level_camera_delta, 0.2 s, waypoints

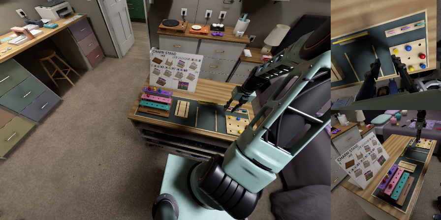R 430 610 417, -1 100 0, 97 1 -23, 40. Base. Camera 731, 0 83 56, 100 0 0

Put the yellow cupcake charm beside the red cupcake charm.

R534530492500500499500 B500500500
